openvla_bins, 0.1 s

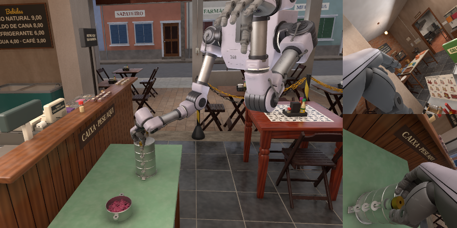R -172 159 1377, 25 83 50, -72 -19 67, 31, tips 15 24 124, 22 69 125, 5 70 125, -11 40 66, -27 38 59. L 151 -189 598, -38 92 -12, 64 35 68, 96, tips 15 12 123, 26 -105 124, 5 -106 125, -16 -106 122, -40 -102 103. Base. Camera 1601, -3 -95 -31

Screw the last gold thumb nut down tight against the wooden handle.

128 128 128 128 119 125 79 128 129 128 128 127 128 128 127 128 128 128 128 128 128 128 128 128 128 128 128 128 255 128 128 128 128 128 128 128 128 128 128 128 128 128 128 128 128 128 128
